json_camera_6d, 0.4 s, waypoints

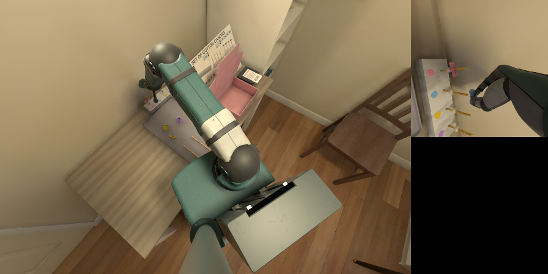R -327 -305 1013, 15 -16 97, -97 -23 11, 3, tips 15 33 124, 16 57 126, 6 44 68. Base. Head -30 66. Camera 943, 0 -41 -91
{"arm": {"position": [-0.327, -0.305, 1.013], "rotation": [-0.210, 0.958, 0.194, -0.966, -0.234, 0.109], "gripper": 0.003, "thumb": [0.015, 0.033, 0.124], "index": [0.016, 0.057, 0.126], "middle": [0.006, 0.044, 0.068]}, "base": [0.000, 0.000, 0.000], "head": [-0.515, 1.148]}

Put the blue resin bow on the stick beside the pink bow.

{"arm": {"position": [-0.327, -0.299, 1.018], "rotation": [-0.210, 0.960, 0.186, -0.966, -0.233, 0.111], "gripper": 0.000, "thumb": [0.016, 0.037, 0.123], "index": [0.017, 0.052, 0.125], "middle": [0.006, 0.044, 0.068]}, "base": [0.000, 0.000, 0.000], "head": [-0.515, 1.148]}
